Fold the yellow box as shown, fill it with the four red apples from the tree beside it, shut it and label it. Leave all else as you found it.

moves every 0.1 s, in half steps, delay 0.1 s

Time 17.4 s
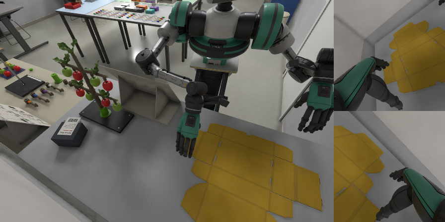C549 R517642331500600501469501405096t515488623i521606624m504606625r487607622l472604602e470604421 L620625344500600500531500595096t515512623i521394624m504394625r487393622l472396602e667629420

hold
R493478517500502500500t500506501i500494501m500494500r500494500l500496502
R481444542498506502500t500511501i500489501m500488500r500488500l500491504
R472420558496510501500t500511501i500488501m500488500r500488500 L500498502
R472416564496510501500t500512500i500488500m500488500r500488500
R472418564498510500500t500512500i500489500m500488500r500488500l501495503
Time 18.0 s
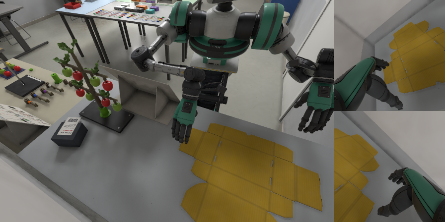C549 R512630340499600498464498407080t515499624i521594626m504595625r488595622l472596606e465601424 L620625344500600500531500595096t515512623i521394624m504394625r487393622l472396602e667629420

R472416562500510500500t500512500i500489500m500488500r500488500l501491503e466466523
R472416560500510502500t500513500i500489500m500488500r500488500l501487503e468462521
R472416562498510502500t500505500i500498500m500499500r500495500l500490501
R463424565498512502500t501519497i500491499m500496499r500496500l500492500
R449434567498512502500t500501500i500496500m500496500r500497500l500498500e461470542
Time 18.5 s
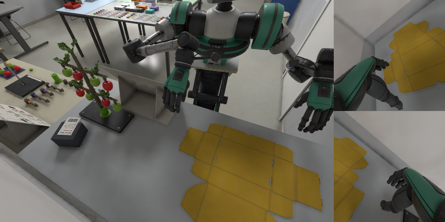C549 R505608357498600495456494410050t515515624i521580626m504581625r488579622l473582609e455594431 L620625344500600500531500595096t515512623i521394624m504394625r487393622l472396602e667629420

R437446567500512502500t500501500m500495500l500496500e452458557
R430450568500512502500t500500501i500498500m500499500e453456567
R428454570500512502500t501518496i500490498m500497499r500499500e453456582
R428454570498512502500t500499500i500500499m500499500e460464585
R430454570498512502500i500503500e469476582
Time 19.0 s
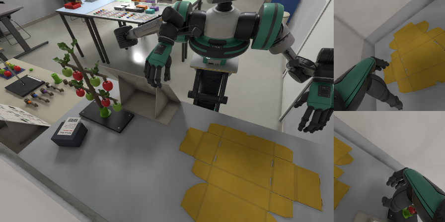C549 R486594377495600492446491417028t516529622i521569624m504575625r488576622l473577609e442582452 L620625344500600500531500595096t515512623i521394624m504394625r487393622l472396602e667629420

R430454568500512502500i500506501e473484583
R428464570500514502500
R426476571500516502500
R424488573500520502500
R421494575498522502500
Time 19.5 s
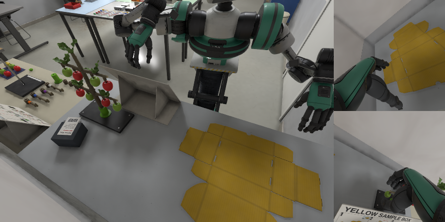C549 R469586394493599491436489424042t515518624i521575625m504576625r488576622l473577609e437579471 L620625344500600500531500595096t515512623i521394624m504394625r487393622l472396602e667629420

R423496575498524502500
R423496575500524502500
R423496575500524502500
R425498575500524502500
R429500578500524502500
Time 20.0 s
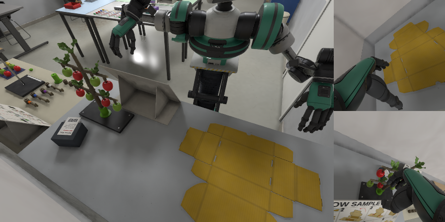C549 R446585416489599492420486442042t515518624i521575625m504576625r488576622l473577609e444576508 L620625344500600500531500595096t515512623i521394624m504394625r487393622l472396602e667629420

R432502582500528502500
R436502585500530500500e550502579
R438502585500530500500e550508569
R438504587502530500500
R438504587502530500500
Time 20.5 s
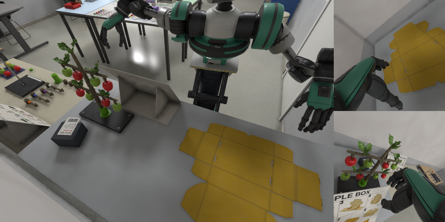C549 R431586437487599494408486463042t515518624i521575625m504576625r488576622l473577609e455576526 L620625344500600500531500595096t515512623i521394624m504394625r487393622l472396602e667629420

R455502564502522500500
R479500529
hold
hold
hold
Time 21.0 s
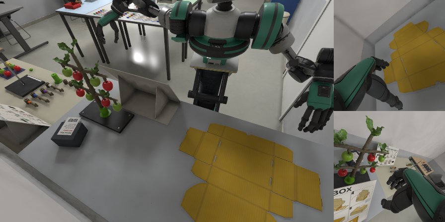C549 R423587448487599497404486474042t515518624i521575625m504576625r488576622l473577609e463576534 L620625344500600500531500595096t515512623i521394624m504394625r487393622l472396602e667629420

hold
R505502479503488492500
R511506455508474485500
R513510445511468482500
R511510445509466479500
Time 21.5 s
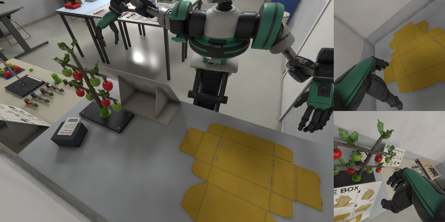C549 R425588442494600499408494462042t515518624i521575625m504576625r488576622l473577609e459575530 L620625345500600500531500595096t515512623i521394624m504394625r487393622l472396602e667629420

R512508447509466479500
R514508450509468479500
R516514452508472477500
R518522452504476474500
R519528456503480470500
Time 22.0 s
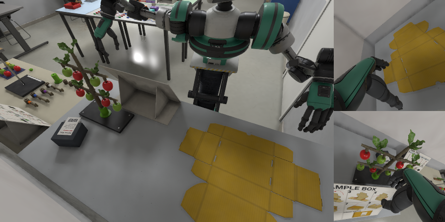C549 R430592427516598509425519436042t515518624i521575625m504576625r488576622l473577609e447575515 L620625344500600500531500595096t515512623i521394624m504394625r487393622l472396602e667629420

R523530459501482468500
R525532459501482466500
R525534459501482466500
R525534459501482466500
R526536462501484466500
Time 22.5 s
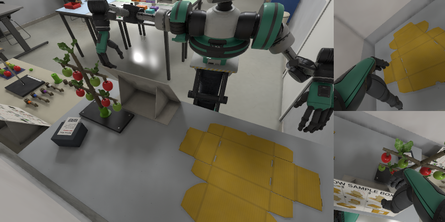C549 R436599417541590516445538426042t515518624i521575625m504576625r488576622l473577609e443576507 L620625344500600500531500595096t515512623i521394624m504394625r487393622l472396602e667629420

R533546471502486472500
R537550484501490480500
R525532494500496490500
R510510500
hold
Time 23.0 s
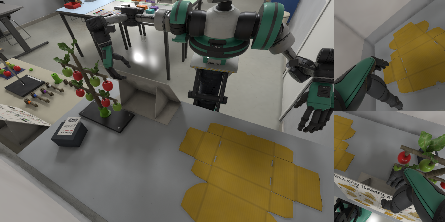C549 R444608412556580521460549422042t515518624i521575625m504576625r488576622l473577609e441578502 L620625344500600500531500595096t515512623i521394624m504394625r487393622l472396602e667629420

R500500500500500500500
R502502502t500503500i500498500m500497500r500497500l500497500
R511522510t500505500i500496500m500495500r500495500l500495500
R520542517t500505500i500496500r500495500l500495500
R521546522t500504500i500496500m500496500r500496500l500496500
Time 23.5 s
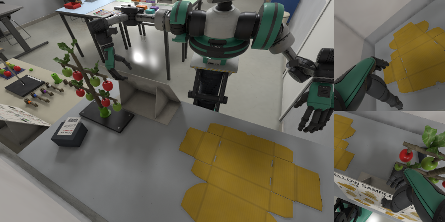C549 R446612413556580521460549422036t515522624i521573625m504572625r488572622l473574609e442578504 L620625344500600500531500595096t515512623i521394624m504394625r487393622l472396602e667629420

R515536519t500503500i500499500m500499500l500498500e510498524
R508520511t501514497i500493499m500496499e506502513
Rt500501500i500499500m500499500e502502502
Rt501510498i500494499m500496499
Rt499494502i500502501m500501501
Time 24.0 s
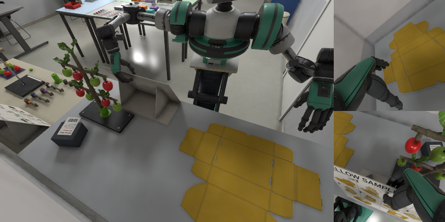C549 R449618416556580521460549422022t516530623i521567625m504568625r488569622l472571609e444577509 L620625344500600500531500595096t515512623i521394624m504394625r487393622l472396602e667629420

R500500500t499498501i500499500m500498500r500497500l500497500
Rt499500502i500497501m500496501r500495500l500495500
Rt500504500r500495500l500495500
Rt500505500i500496500m500495500r500495500l500495500
Rt500506500i500494500m500495500r500495500l500495500
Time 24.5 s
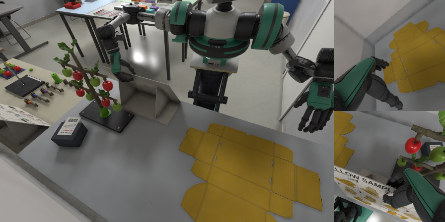C549 R449618416556580521460549422017t515531625i521564626m504564626r488565622l472566609e444577509 L620625344500600500531500595096t515512623i521394624m504394625r487393622l472396602e667629420

Ri500494500m500495500r500495500l500495500
Rt500505500i500495500m500495500r500495500l500495500
Rt500505500i500494500m500495500r500495500l500495500
Rt500505500i500494500m500495500r500494500l500495500
Rt500505500i500494500m500495500r500494500l500495500
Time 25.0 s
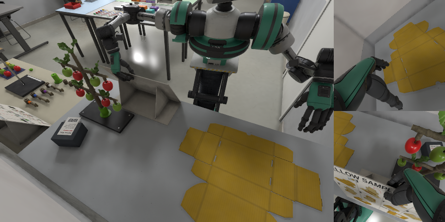C549 R449618416556580521460549422002t515539625i521556626m504556626r488557622l472559609e444577509 L620625344500600500531500595096t515512623i521394624m504394625r487393622l472396602e667629420

Rt500508497i500495498m500498499r500493500l500493500
Rt503525489i499487494m500494497r500496498
Rt505539477i498480489m501491494r501494497
Rt507543473i498478488m501490494r501492497l502497499
Rt506542474i498476488m501489494r501494497l502497499
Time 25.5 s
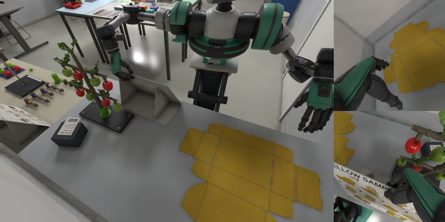C549 R449619416556580521460549422000t516542624i521553625m505554625r487553622l472552610e444577509 L620625344500600500531500595096t515512623i521394624m504394625r487393622l472396602e667629420

Rt506541475r501493497l502497499
R500494500r502493497
R502492500500502500500
R506492501500512500500
R512496502500524500500
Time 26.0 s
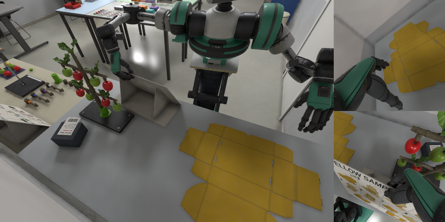C549 R449618416557580520460548422000t516542624i520554626m505553625r488552622l472551609e444577509 L620625344500600500531500595096t515512623i521394624m504394625r487393622l472396602e667629420

R516498503500530500500
R516498503500532500500
R512496500502530500500
R512496498502530500500
R512498498502530500500
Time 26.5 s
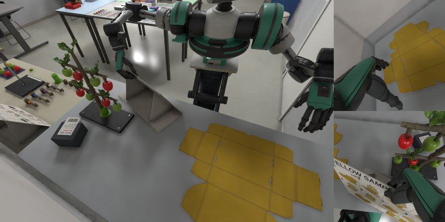C549 R453617415560580502438549438000t516542624i520554626m505553625r488552622l472550609e447575515 L620625344500600500531500595096t515512623i521394624m504394625r487393622l472396602e667629420

R512498498502530500500
R515498496500530500500e505502509
R515498494500530500500
R515498492500530500500
R516498490502530500500
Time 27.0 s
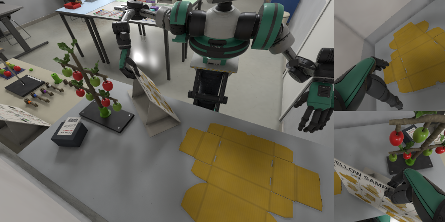C549 R457617414559580487425549455000t516542624i520554626m505553625r488552622l473550609e448574517 L620625344500600500531500595096t515512623i521394624m504394625r487393622l472396602e667629420

R516498490502530500500t505540475i499475487m500490495l500499500
R516498490500528500500
R511498496500518500500
hold
R500498500
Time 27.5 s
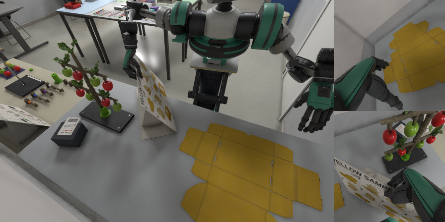C549 R460617411554580475417548473000t516542624i520554626m505553625r488551622l472550609e448574516 L620625344500600500531500595096t515512623i521394624m504394625r487393622l472396602e667629420

hold
R503498496500502498500
R516498478500512498500
R527498458500524500500
R528500442500530500500
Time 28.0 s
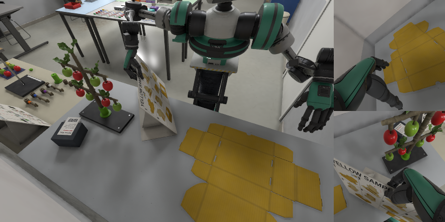C549 R462617408553580472415549478000t516542624i520554626m505553625r488551622l472550609e447574513 L620625345500600500531500595096t515512623i521394624m504394625r487393622l472396602e667629420

R522500437500532500500
R519500434500532500500
R515498431502532498500
R504498424500532500500
R493498416500530500500r501493496
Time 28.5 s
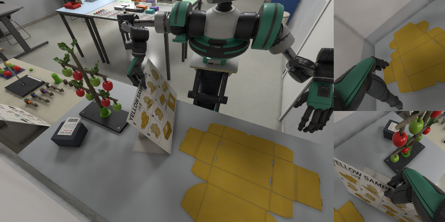C549 R466617390543580458413549504000t516542624i520554626m505553625r488551622l472550609e438582490 L620625344500600500531500595096t515512623i521394624m504394625r487393622l472396602e667629420

R486500413500528500500e502522401
R479500414500526500500
R470500418500522500500
R462500423500516500500
R455500426500514500500
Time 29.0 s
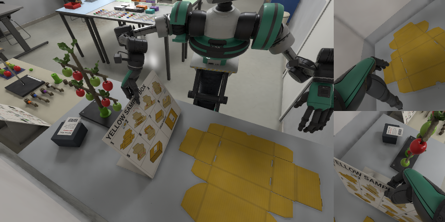C549 R460617367532580449416549524000t516542624i520554626m505553625r488551622l472550609e439588464 L620625344500600500531500595096t515512623i521394624m504394625r487393622l472396602e667629420

R451498427500512502500
R445498428500508502500
R440500432500506500500
R437500435e522490453
R437498435498504502500e526486450
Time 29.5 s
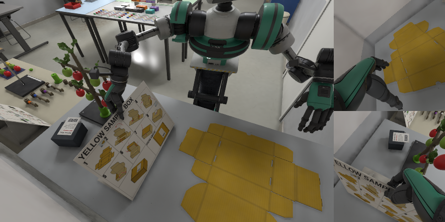C549 R445618347528580447418549531000t516542624i520554626m505553625r488551622l472550610e444589447 L620625344500600500531500595096t515512623i521394624m504394625r487393622l472396602e667629420

R437496435e531482444
R442498442
R461502465500500500500
R484504487
hold
